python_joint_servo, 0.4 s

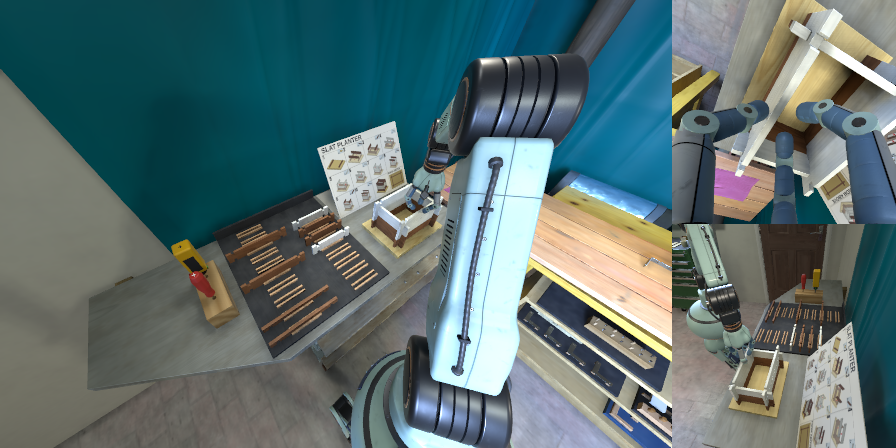R joints 51 25 95 6 54 -53, 326 -401 175, 1 -2 -100, 100 -2 1, 29, tips 0 -24 146, 18 11 146, -18 11 146. Torso joints 290. Base. Head -36 47. Camera 36 163 691, 55 -40 -73, -59 -81 0
arm.servo_j([0.882, 0.441, 1.662, 0.108, 0.939, -0.920])
arm.gripper.move(0.029)
arm.move_thumb(0.000, -0.024, 0.146)
arm.move_index(0.018, 0.011, 0.146)
arm.move_middle(-0.018, 0.011, 0.146)
torso.move(0.290)
base.move(0.000, 0.000, 0.000)
head.move(-0.629, 0.821)

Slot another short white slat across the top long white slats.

arm.servo_j([0.746, 0.363, 1.712, 0.088, 0.963, -0.779])
arm.gripper.move(0.032)
arm.move_thumb(0.000, -0.025, 0.146)
arm.move_index(0.020, 0.012, 0.146)
arm.move_middle(-0.020, 0.012, 0.147)
